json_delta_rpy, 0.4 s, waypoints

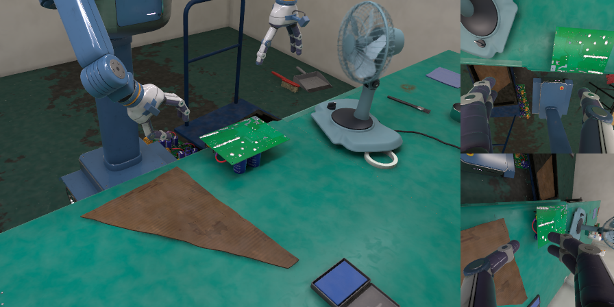R 615 -155 167, 1 69 -72, 0 72 69, 44, tips 0 -37 146, 12 24 147, -12 24 147. L 581 224 252, 0 0 -100, 0 -100 0, 126, tips 0 75 145, 12 -74 147, -12 -74 147. Camera 1344 -607 713, -60 53 -60, 63 78 5

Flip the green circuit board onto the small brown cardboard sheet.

{"right": {"position": {"x": 20.6, "y": 34.3, "z": -36.2}, "rotation": {"roll": 16.5, "pitch": -0.2, "yaw": -0.2}, "grip": 0.15, "thumb": {"thumb_x": 0.0, "thumb_y": 20.6, "thumb_z": -3.9}, "index": {"index_x": 0.0, "index_y": -12.6, "index_z": -3.0}, "middle": {"middle_x": 0.0, "middle_y": -12.6, "middle_z": -3.0}}, "left": {"position": {"x": 0.2, "y": 0.2, "z": -0.1}}}
